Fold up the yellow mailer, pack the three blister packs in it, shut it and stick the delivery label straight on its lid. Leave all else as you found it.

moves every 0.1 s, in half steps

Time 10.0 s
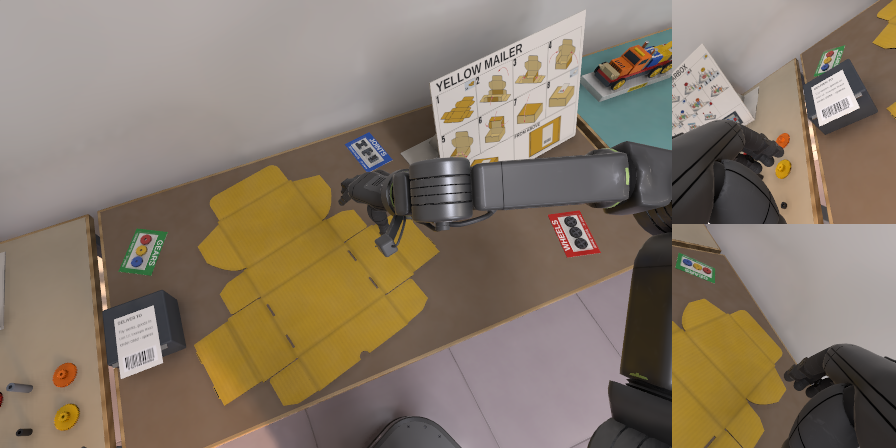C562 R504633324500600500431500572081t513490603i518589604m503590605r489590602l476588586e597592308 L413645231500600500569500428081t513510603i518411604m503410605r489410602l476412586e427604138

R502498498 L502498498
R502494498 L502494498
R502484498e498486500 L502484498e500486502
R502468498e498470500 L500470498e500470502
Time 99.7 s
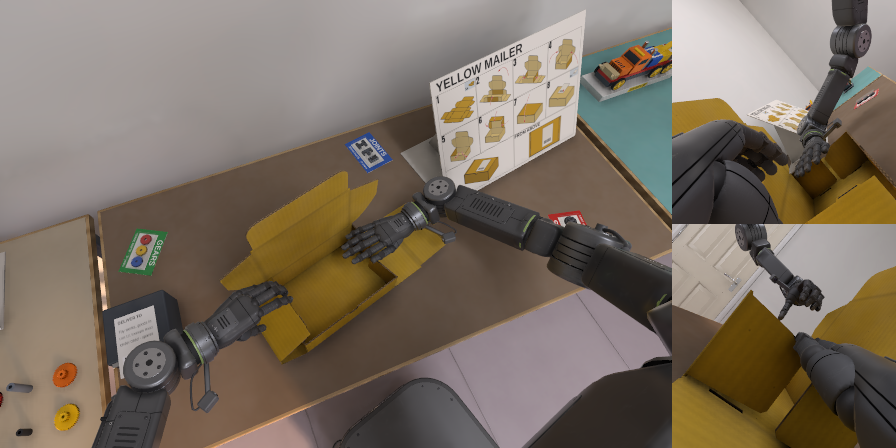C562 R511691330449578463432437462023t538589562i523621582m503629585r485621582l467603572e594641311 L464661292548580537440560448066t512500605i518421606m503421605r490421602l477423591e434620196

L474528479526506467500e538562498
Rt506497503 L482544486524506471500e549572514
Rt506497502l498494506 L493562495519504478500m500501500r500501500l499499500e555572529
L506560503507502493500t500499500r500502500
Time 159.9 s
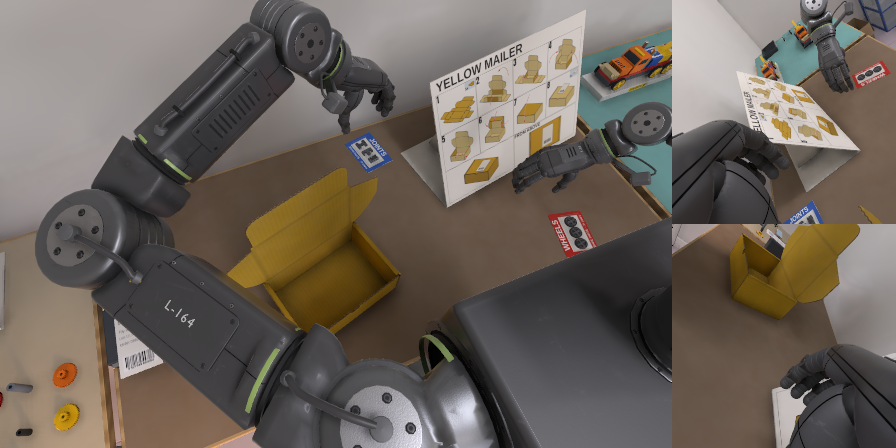C562 R593661355491600500400491498067t513500604i518579605m503579605r490579602l477580590e670584316 L504608354501600499416500446056t513495604i518427605m503426605r489426602l477424591e436583288

hold
hold
hold
hold
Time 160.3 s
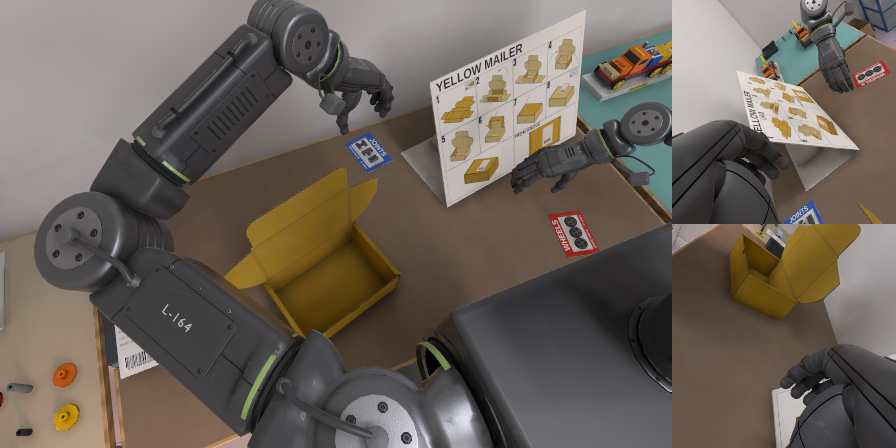C562 R593661356491600500400491498067t513500604i518579605m503579605r490579602l477580590e669584317 L504608355501600499416500446056t513495604i518427605m503426605r489426602l477424591e437583289

hold
hold
hold
hold
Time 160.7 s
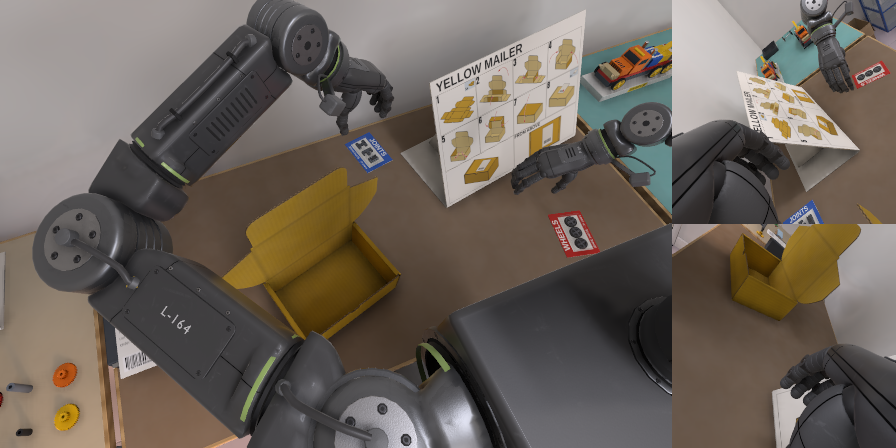C562 R593661356491600500400491498067t513500604i518579605m503579605r490579602l477580590e670584317 L504608354501600499416500446056t513495604i518427605m503426605r489426602l477424591e437583289

R531514490500496498500
R563528479500494496500
R586538470501492494500
R590540468501490492500
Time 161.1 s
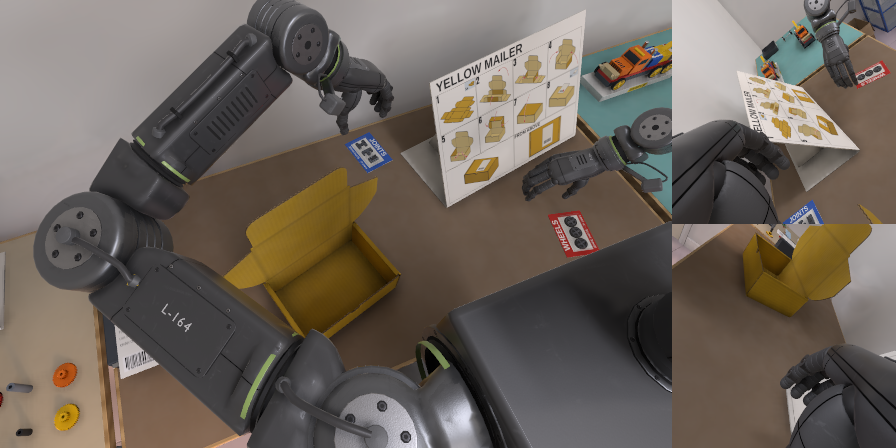C562 R602665353493600500400493495067t513500604i518579605m503579605r490579602l477580590e671582313 L504608355501600499416500446056t513495604i518427605m503426605r489426602l477424591e437583289

R590540468501490492500
R590540470501490492500
R590540470501490492500
R586538472501490492500
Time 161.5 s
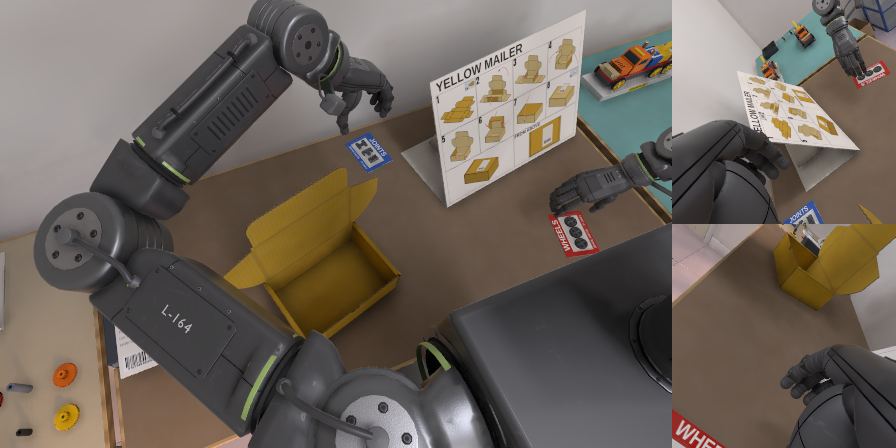C562 R618673348497600500401497489067t513500604i518579605m503579605r490579602l477580590e672579309 L504608355501600499416500446056t513495604i518427605m503426605r489426602l477424591e437583289

R559526479
R529512489500496496500
hold
hold
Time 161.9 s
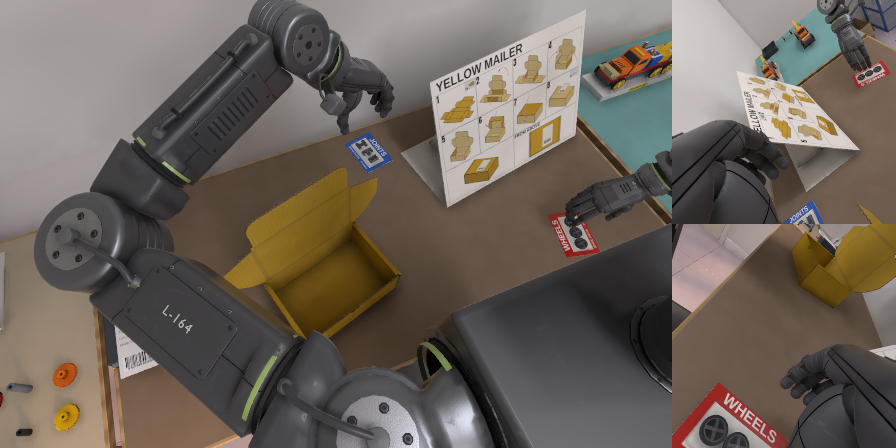C562 R626676346500600500401500486067t513500604i518579605m503579605r490579602l477580590e673578308 L504608355501600499416500446056t513495604i518427605m503426605r489426602l477424591e437583289

hold
hold
hold
R500518498t500503500i500498500m500499500r500497500l500498501
R500538498t500508501i500495501m500498500
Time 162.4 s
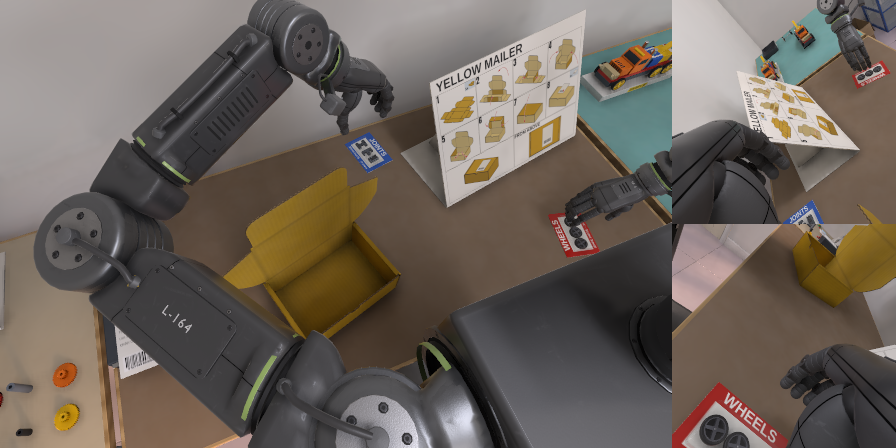C562 R626677346500600500401500486067t513500604i518579605m503579605r490579602l477580590e673579308 L504608354501600499416500446056t513495604i518427605m503426605r489426602l477424591e437583289

R500552498t500502500i500498500m500499500l500498501
R502556498500500500500t500506500i500496500m500498500
R502556498t500498500i500500499
R500552498
